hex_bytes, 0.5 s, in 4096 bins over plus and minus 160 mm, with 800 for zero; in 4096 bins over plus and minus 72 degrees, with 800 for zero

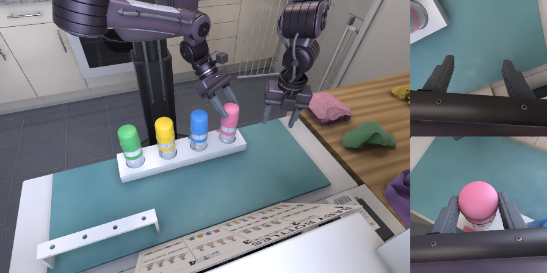R 93 498 577, 55 70 -46, -64 -1 -77, 50. L 229 486 517, 0 100 0, 99 0 -17, 64. Base. Camera 670, 2 73 68, 100 -3 0

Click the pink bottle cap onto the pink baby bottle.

7E580281A800800800AAF8008008008008008006A5800800800
